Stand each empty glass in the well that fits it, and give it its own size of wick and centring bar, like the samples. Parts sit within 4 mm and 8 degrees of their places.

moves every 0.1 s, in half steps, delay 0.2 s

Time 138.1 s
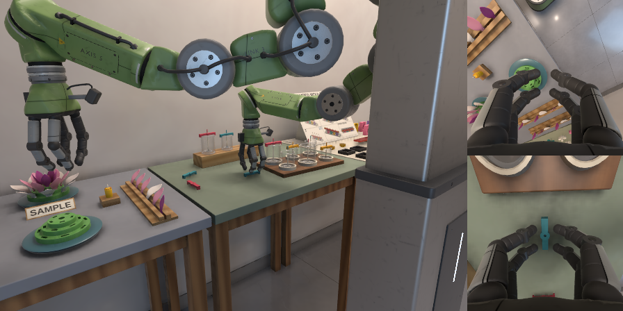C515 R514580506500600500548500412025t518480646i518521646m482521646r482479646e574520457 L416537387500600500495500400015t518516646i518484646m482484646r482516646e490497384

R503504499t500504500i500496500m500496500r500504500
Rt500504500i500495500m500496500r500504500
Rt500504500i500495500m500496500r500504500
Rt500504500i500495500m500496500r500504500
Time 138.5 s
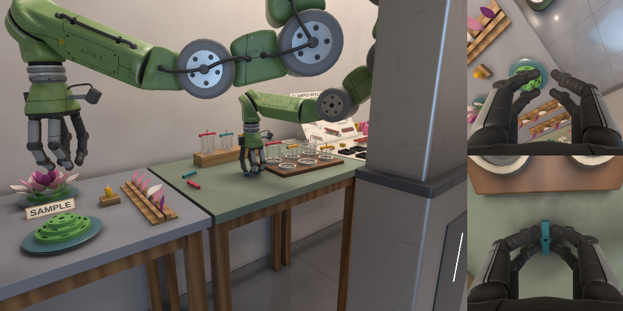C515 R515584507500600500548500412014t518485646i518516646m482516646r482484646e574520457 L416537387500600500495500400015t518516646i518484646m482484646r482516646e490497384

Rt500499500i500499500m500496500r500505500
Rm500501500r500502500
Rt500504499i500493498m500495498r500505498
Rt500509497i500488495m500489495r500511495
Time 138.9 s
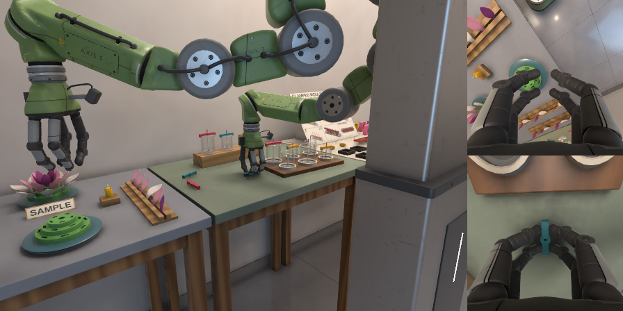C515 R515584507500600500548500412011t518487647i518513647m482513647r482487647e574520457 L416537387500600500495500400015t518516646i518484646m482484646r482516646e490497384

Rt500511495i500484493m500485493r500515493
Rt500510496m500486494
hold
R503494499r500513494
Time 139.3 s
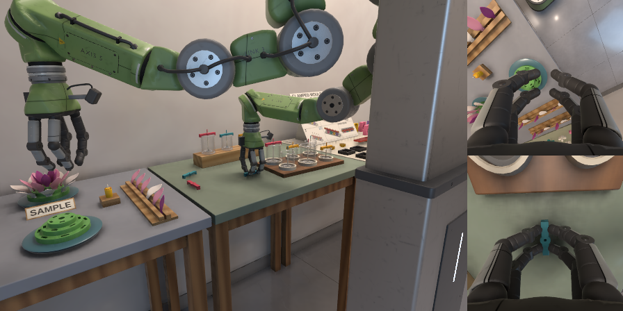C515 R515584507500600500548500412007t518488646i518512646m482512646r482489646e574520457 L416537387500600500495500400015t518516646i518484646m482484646r482516646e490497384

R503474499
R505450503
R512426507
R521410512
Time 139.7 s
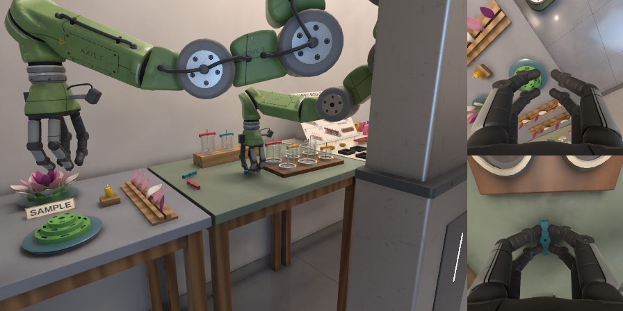C515 R515582507500600500548500412007t518489646i518512646m482512646r482489646e574520457 L416537387500600500495500400015t518516646i518484646m482484646r482516646e490497384

R530410521
R539420529
R551434535
R559446542
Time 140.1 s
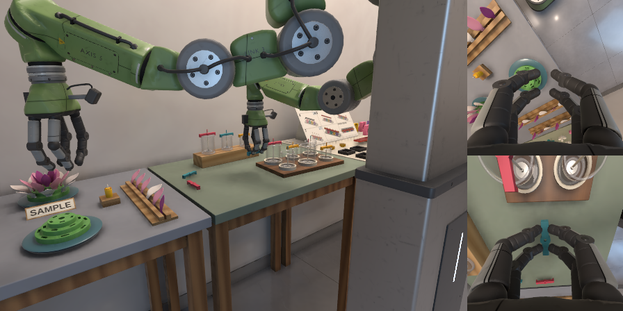C515 R519563510499600501548501412007t518489646i518512646m482512646r482489646e575515458 L416537387500600500495500400015t518516646i518484646m482484646r482516646e490497384

R570460550498502499500
R580472558
R584484563
R587494562
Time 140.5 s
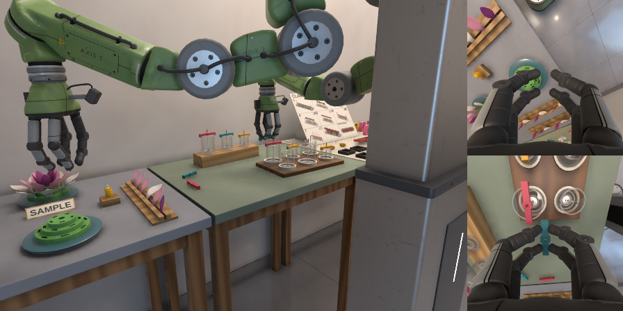C515 R532553519499600500547500412007t518489646i518512646m482512646r482489646e578510460 L416537387500600500495500400015t518516646i518484646m482484646r482516646e490497384

R587500562
R586500564
R586500564e518486529
R587502562503502499500e519486531
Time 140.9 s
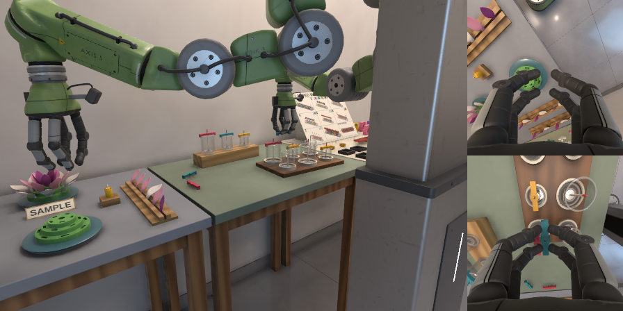C515 R550551532499600499547500412007t518489646i518512646m482512646r482489646e583508465 L416537387500600500495500400015t518516646i518484646m482484646r482516646e490497384

R585504561
R585506561
R578508557
R569512550
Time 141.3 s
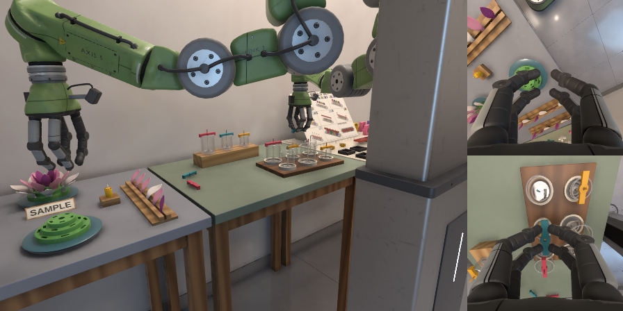C515 R568552546499600500546500411007t518489646i518511646m482512646r482489646e587505472 L416537387500600500495500400015t518516646i518484646m482484646r482516646e490496384

R548518533
R526520519
R510514506
hold
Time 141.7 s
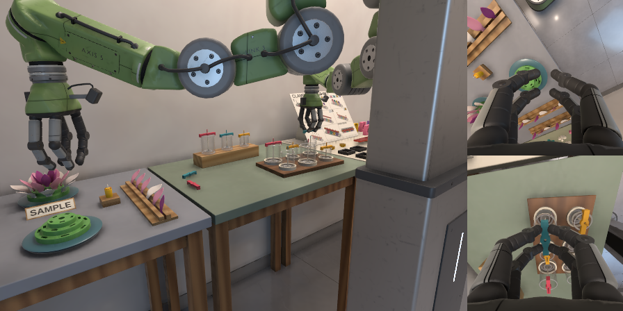C515 R581556555499600500546500411007t518489646i518511646m482512646r482489646e591504479 L416536387500600500495500400015t518516646i518484646m482484646r482516646e490496384

Rt500510495m500487495r500512495
R501498498
hold
hold
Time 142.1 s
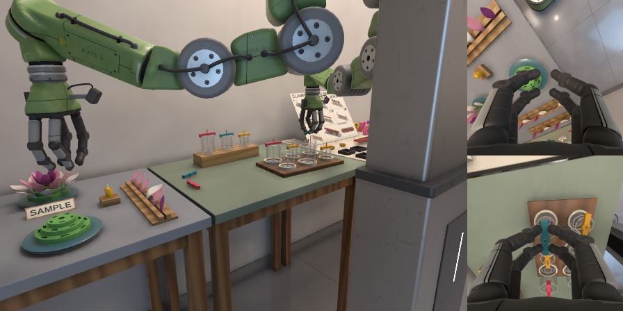C515 R581557555500600500546500411007t518489646i518512646m482512646r482489646e591505479 L416537387500600500495500400015t518516646i518484646m482484646r482516646e490496384

R501508498
R502520497500498500500
R502524497
R502524497
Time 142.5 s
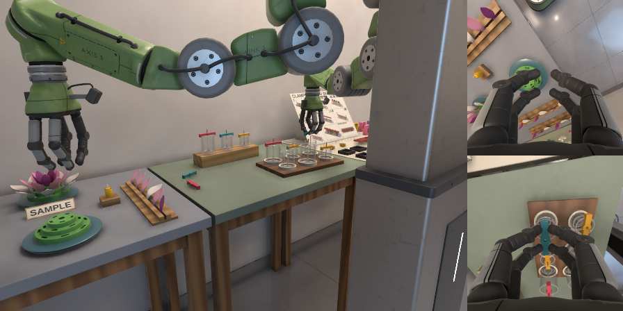C515 R581558555500600500546500411007t518489646i518512646m482512646r482489646e591505479 L416537387500600500495500400015t518516646i518484646m482484646r482516646e490496384

R501524498
R503522499
R503512499
hold
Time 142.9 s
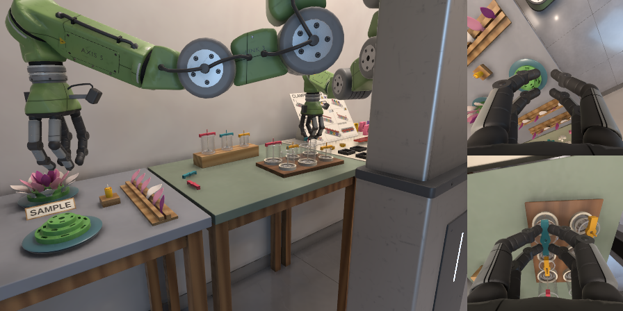C515 R581564555500600500547500412007t518489646i518512646m482512646r482489646e591507479 L416537387500600500495500400015t518516646i518484646m482484646r482516646e490496384

hold
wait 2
R501500498t500505498i500492497m500493498r500506498 L510508524500504500500t500506500i500494500m500494500r500506500
R501502498t500499500i500499500m500499500r500501500 L518518549500510500500t500508500i500492500m500492500r500508500
Ri500501500m500501500r500499500 L528528573500518500500t500506500
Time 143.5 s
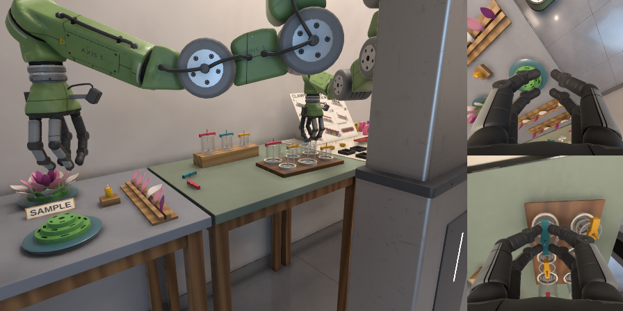C515 R582565555500600500547500412007t518489646i518512646m482512646r482489646e592508479 L416537387500600500495500400015t518516646i518484646m482484646r482516646e490496384

Rt500499500i500502500m500501500r500499500 L532532586500522500500
Rt500499500i500503500m500502500r500498500 L536536596500524500500
Rt500498500i500503500m500503500r500497500 L538536597502526501500
R501498498i500503500 L537538594503526499500
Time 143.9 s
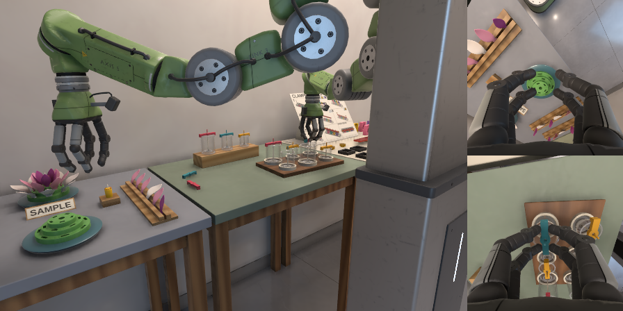C515 R582565555500600500547500412010t518486646i518513646m482514646r482487646e592508479 L421542401500600499484499401030t518523646i518477646m482477646r482523646e494501387

R501494498m500503500r500497500 L538536592503526499500
R501476498m500501500r500499500 L541536591502524501500
R504458497t500499500i500502500r500499500 L544536591502524501500
R523452492r500499500 L544536591503526499500
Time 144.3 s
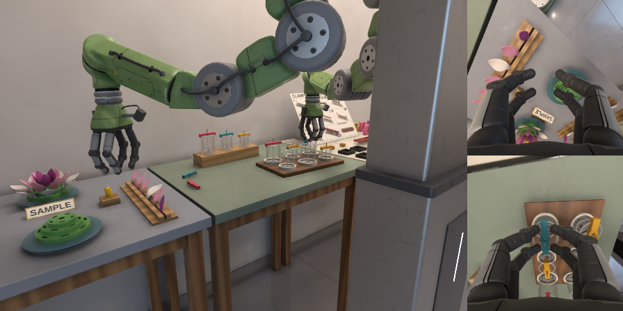C515 R582564555500600500547500412015t518485646i518516646m482516646r482484646e592508479 L429550421500600499466499406031t518523646i518477646m482477646r482523646e497506391

R550456484t500498500m500501500 L544536591503526499500
R577460476r500499500 L546536590503526499500
R593460472 L549534589502524501500
R604462469 L550536587502524501500
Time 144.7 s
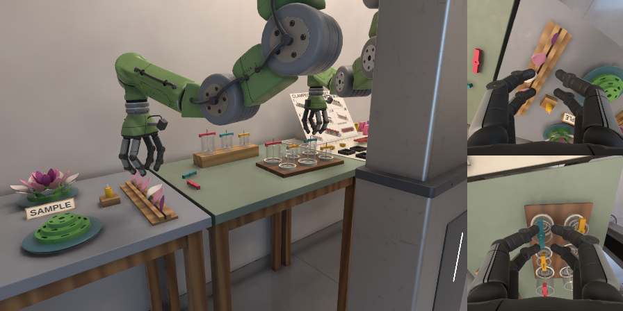C515 R585557554500600501547501412018t518484646i518517646m482517646r482484646e593505477 L437557439500600499451499413031t518523646i518477646m482477646r482523646e499511395

R607464468498500499500 L552536588503526499500
R607466468 L552538588503526499500
R604466469 L549536584503524499500
R597470469 L548536579503524499500
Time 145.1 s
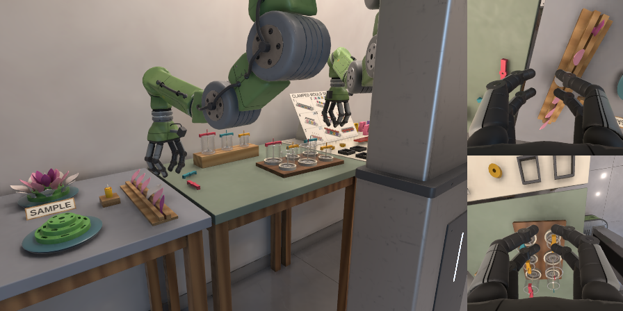C515 R607548547499600501547501412019t518482646i518518646m482518646r482483646e600502472 L449566460500600499434499425031t518523646i518477646m482477646r482523646e499514402

R586476472 L544534570503522499500
R562488479 L532530550502514501500
R537498486 L517524528502508501500
R516502493 L505514512
